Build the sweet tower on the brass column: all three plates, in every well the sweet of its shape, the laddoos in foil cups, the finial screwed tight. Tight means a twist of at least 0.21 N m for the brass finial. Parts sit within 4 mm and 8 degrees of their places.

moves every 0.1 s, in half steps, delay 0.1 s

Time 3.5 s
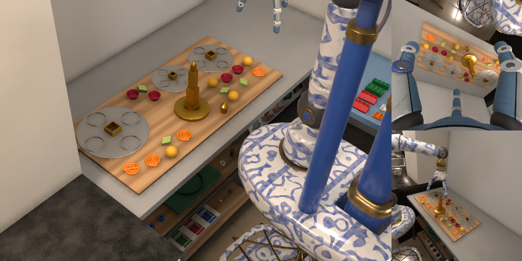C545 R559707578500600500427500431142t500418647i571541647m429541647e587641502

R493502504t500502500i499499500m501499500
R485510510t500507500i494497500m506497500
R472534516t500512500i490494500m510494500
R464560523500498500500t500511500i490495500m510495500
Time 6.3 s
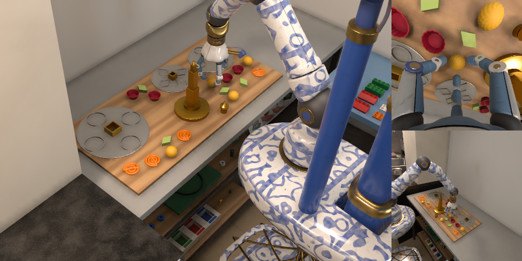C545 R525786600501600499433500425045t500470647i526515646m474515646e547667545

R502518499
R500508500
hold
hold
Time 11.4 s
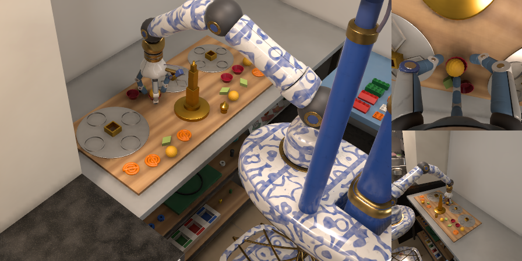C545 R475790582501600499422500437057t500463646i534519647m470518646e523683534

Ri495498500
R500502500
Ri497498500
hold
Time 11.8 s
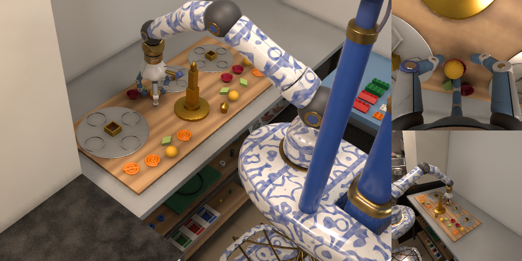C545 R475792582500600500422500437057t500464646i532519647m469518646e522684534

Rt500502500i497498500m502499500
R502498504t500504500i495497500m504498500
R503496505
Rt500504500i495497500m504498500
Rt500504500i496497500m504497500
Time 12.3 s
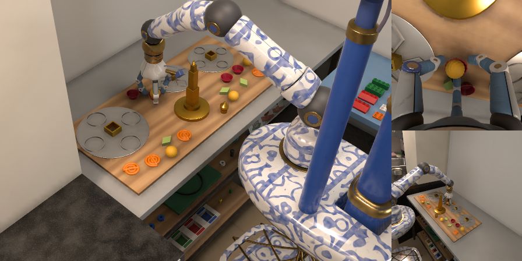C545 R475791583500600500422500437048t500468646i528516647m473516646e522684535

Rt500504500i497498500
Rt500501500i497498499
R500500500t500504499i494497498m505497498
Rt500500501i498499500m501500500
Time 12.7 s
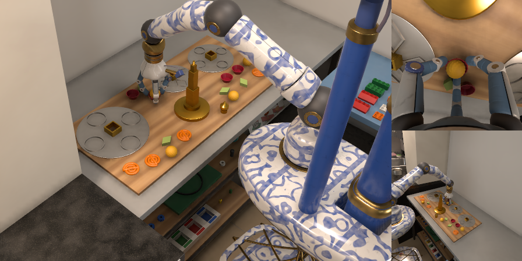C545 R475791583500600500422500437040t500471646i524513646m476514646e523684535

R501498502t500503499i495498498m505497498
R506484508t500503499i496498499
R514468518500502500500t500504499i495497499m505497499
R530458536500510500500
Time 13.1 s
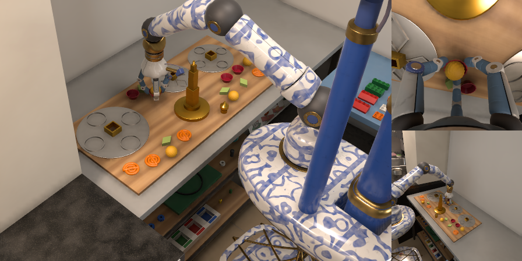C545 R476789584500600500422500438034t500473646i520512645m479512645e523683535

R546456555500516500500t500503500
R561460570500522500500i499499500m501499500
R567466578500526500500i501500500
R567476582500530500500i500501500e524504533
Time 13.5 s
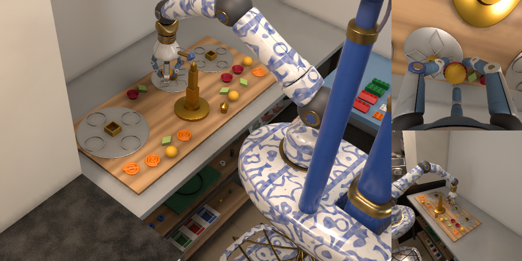C545 R487780597500600500414500449028t500476646i518510645m481511645e529679539

R570486583499530498500m499500500
R570496583499528498500t500500501i500500501m499500501
R570504583500528500500i501500501
R568512580502528499500t500498500i504502500m497502500
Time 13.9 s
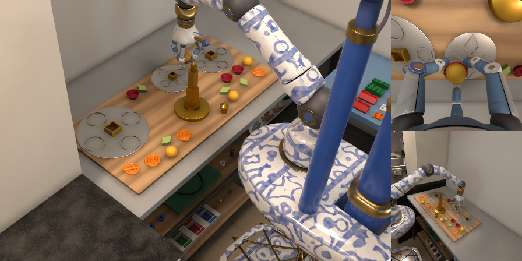C545 R502778615500600499405500469030t500476646i519511646m480511646e534681548

R562520572502524499500i504502500
R545524553501516502500t500498500m498501500
R528524533501508502500
R513514516502504499500
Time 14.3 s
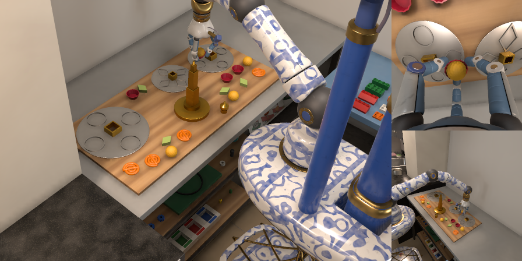C545 R514782628500600499401500484036t500474646i522513646m477513646e540688558

hold
hold
hold
hold
R496512497
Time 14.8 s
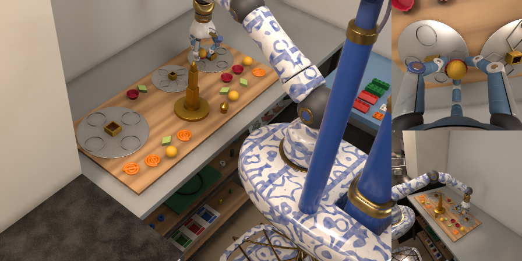C545 R515783630501600500401501485037t500473647i523513646m477513646e540690559

R494524496
R495526498
R497524499
R500518500
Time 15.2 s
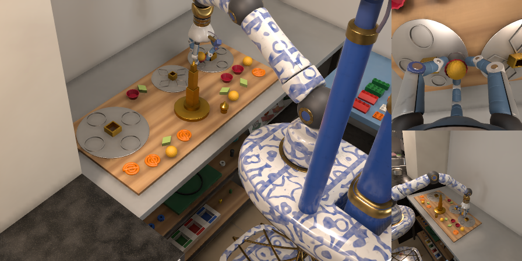C545 R514787629501600500401501485037t500473647i523513646m477513646e539692560

R500514500
R500508500
hold
Rt500503500i496498500m504498500
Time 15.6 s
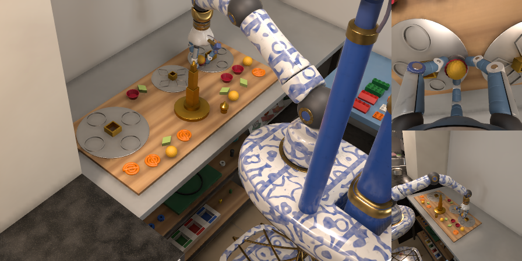C545 R514791629501600500401501485037t500473647i523513646m477513646e539694560

hold
Rm503498500
Rt500499500i500500499m499500500
Rt500494500i506503500m494504500
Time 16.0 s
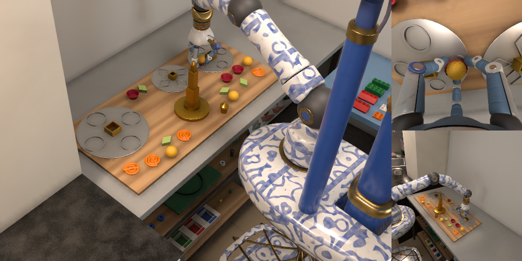C545 R514790629501600500401501485033t500474647i521512647m479512647e539694560

Rt500491500i510505500m490506500
Rt500491500i509505501
Rt500492500m492504500
hold
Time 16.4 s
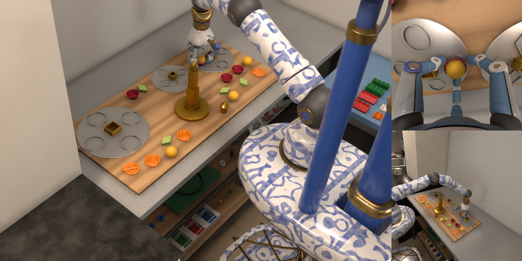C545 R513791629501600500401501485049t500467647i529516647m472516646e539694560

Rm496502500
Rm497502500
Ri500500499
Rt500500499
Ri499500499
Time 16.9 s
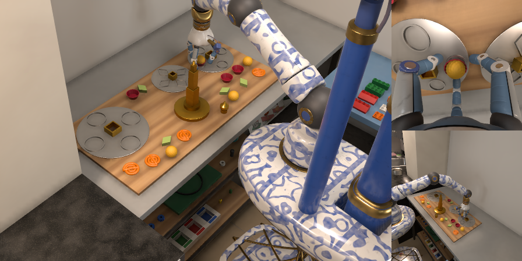C545 R514791629501600500401501485058t500462646i530517646m467519646e539694560

Rt500505499i495497499m505497499
R500498500i494497499m506496499
R500482500
R501464497t500499501i504502501m499501501
R506456481e498462479
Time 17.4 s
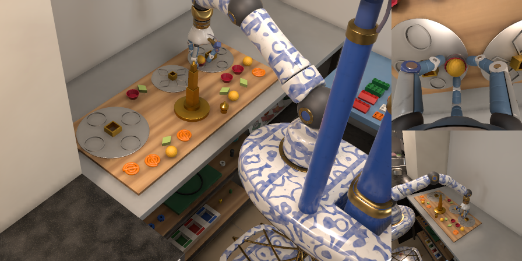C545 R514788629501600500401501485047t500467646i525515645m472516645e539693560

R512456462m497502501e499442462
R521462435e504426451
R528472414e511418438
R531478403e514422435
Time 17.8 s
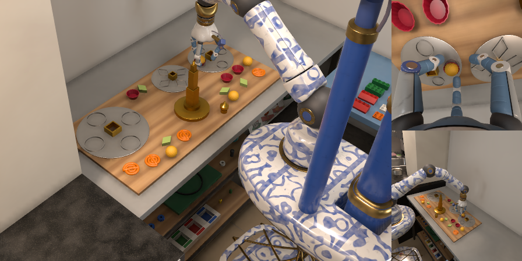C545 R517780619500600500401500485055t500465647i531517647m469518646e540681552

R532484400
R532488400
R532492400
R534494399
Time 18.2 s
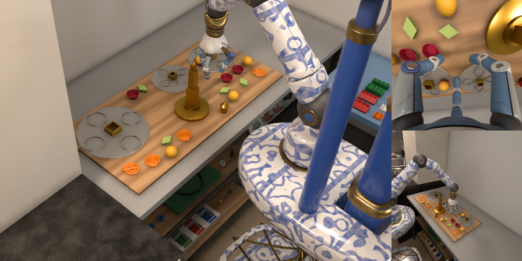C545 R524777597500600501401500485055t500465647i531517647m469518646e544665538

R532496400
R531498403
R529502411
R522508433
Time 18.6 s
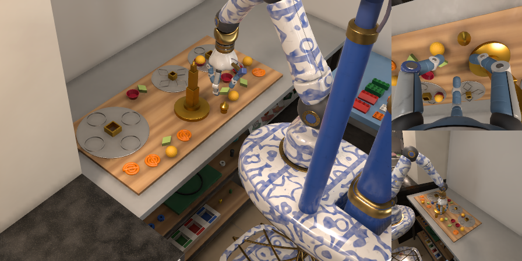C545 R531776575500600501401500485055t500465647i531518647m469518646e551654526

R514512457
R507508478
hold
hold
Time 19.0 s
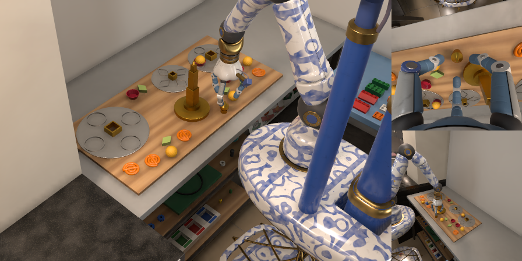C545 R533778567500600500401500485055t500465647i531518647m469518646e554651522

hold
R500518500t500505500i495498500m504498500
R500534500
R500540500t500505500i495498500m504498500e473520518
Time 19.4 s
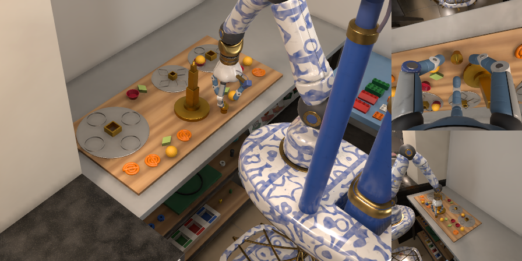C545 R533780567500600500401500485051t500467647i529517647m471517646e553652523

R502538499t500503500i497498500m504497500
R500530500t500503499i496497499m504498499
R500520500t500501500i499499500m501499500
R500510500t500502499i497498499m502499499
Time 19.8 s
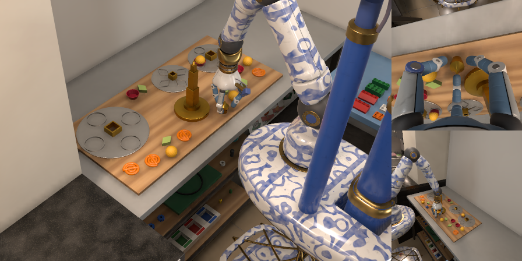C545 R533788567501600499401501485041t500472646i524514646m475514646e548656527

Rt500504499i495497498m505497499
R500500500t500500501i501500500m500500501
Rt500499501i502501501
Rt500500501i500500501m500500501
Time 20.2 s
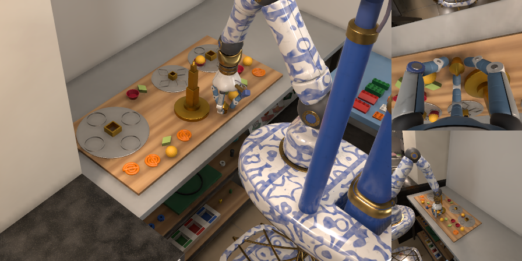C545 R533789567500600500401500485037t500473646i522513645m477513646e548657528

Rt500507500i494497501m506496500
Ri495497500m505497500
Rt500505498i495497498m506496498
Rt500508496i489494495m511494495
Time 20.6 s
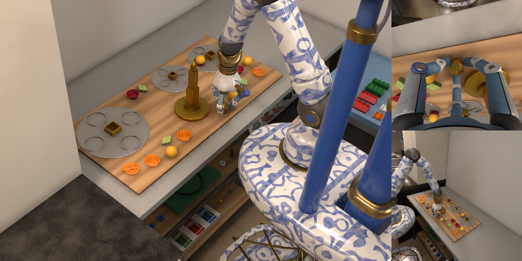C545 R533789567500600500401500485029t500478647i520511647m481511647e548657528

Rt500507497i491495496m509495496
Rt500508497i490494496m509495496
Rm510495496
hold
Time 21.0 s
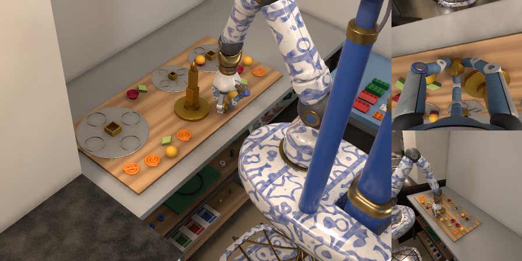C545 R533789567500600500401500485025t500479646i518511646m482510646e548657528

R502496499
R509486500i490494495
R523476502
R546472510
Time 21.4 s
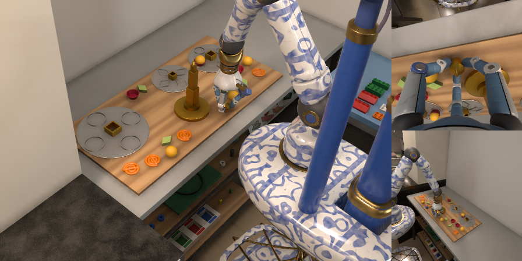C545 R535787567500600500401500485025t500479646i518510646m483510646e549656527

R566470520t500508497i489494495m510494495
R573476541t500510496i488493494m512493494
R570484561t500511496i486492493m513492493
R551500577t500511495i485491492m514491492
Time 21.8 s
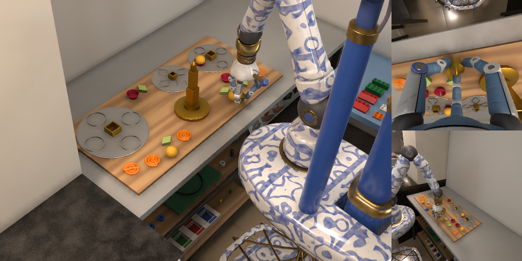C545 R549781574500600499401500485025t500480646i518510646m483510646e557652528

R530512584
R511522569
R501528545
R497526524
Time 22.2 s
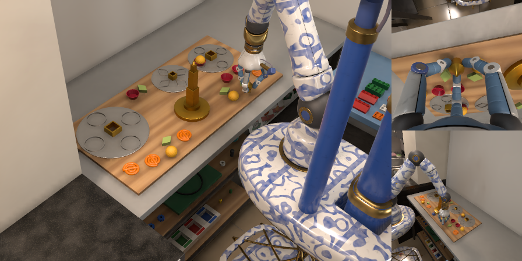C545 R554785589500600499401500485024t500480646i518510646m483510646e558657539

R498520510
R498510501
R500502500
hold
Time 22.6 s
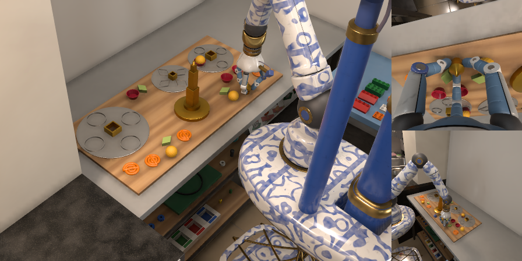C545 R554789591500600499401500485024t500480646i518510646m483510646e557661543

hold
Rt500508497i489493495m511494495
Rt500503499i496498499m504498499
Rt500499500i501500500m499500500
Rt500499500i501501500m499500500
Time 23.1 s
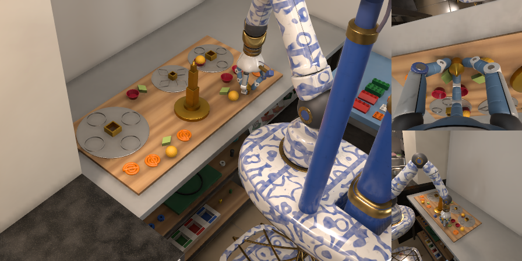C545 R554789591500600499401500485026t500479646i519510646m482510646e557661543

Rt500498499i501501499m498501499
Rt500498499i502501499
Rt500496500i503502500m497502500
Rm497502500
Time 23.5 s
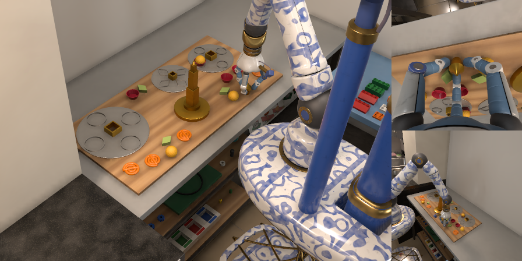C545 R554788591500600499401500485030t500476645i520512646m480511645e557661543

Rt500497501i503502501m496502501
Rm497502501
hold
Rt500499500
hold
Rt500499500
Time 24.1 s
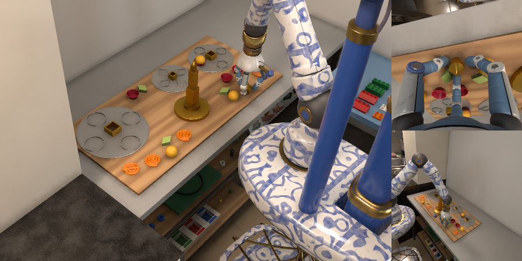C545 R554788591500600499401500485039t500472646i524514646m476514647e557661543

hold
R500498500t500497500i503502500m497502500
R499484498t500492500i508505500m492504500
R497468495t500490500i509505500m491505500e500484473
R490464471e500476460
R480466447e502470447
